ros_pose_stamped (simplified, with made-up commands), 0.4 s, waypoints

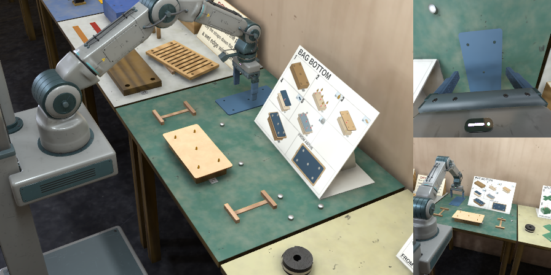R 713 40 56, -1 -1 -100, 3 100 -1, 110. Base. Camera -189 -1349 1090, 38 70 -60, 88 -48 0
pose: {position: {x: 0.7128, y: 0.0396, z: 0.0557}, orientation: {x: -0.014, y: -1.000, z: 0.005, w: 0.004}}
gripper: {position: 0.1096}
base: {forward: 0.0000, left: 0.0000, turn_left: 0.000}

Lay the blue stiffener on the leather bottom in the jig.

pose: {position: {x: 0.7152, y: 0.0405, z: 0.0537}, orientation: {x: -0.014, y: -1.000, z: 0.004, w: 0.002}}
